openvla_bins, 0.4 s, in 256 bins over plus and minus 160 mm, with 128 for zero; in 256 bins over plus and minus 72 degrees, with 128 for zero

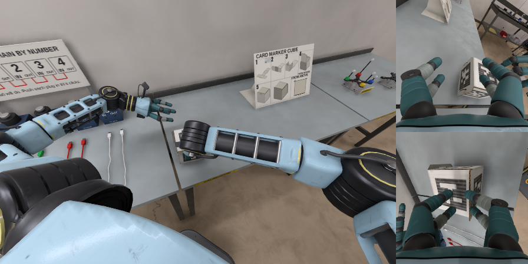R -27 49 561, -10 16 98, 16 98 -14, 19, tips 19 -23 131, 19 12 128, -19 23 132, -19 -20 131. L -120 -85 623, 90 16 41, 30 44 -84, 70, tips 19 43 131, 19 -43 131, -19 -43 131, -19 43 131. Base. Head 30 50. Camera 600, 0 -64 -77

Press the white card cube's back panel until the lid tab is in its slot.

135 123 96 128 128 128 152 128 125 128 128 136 127 128 133 128 128 125 128 116 113 128 128 128 128 162 128 128 128 128 128 128 128 128 128 128 128 128 128 128 128 128 128
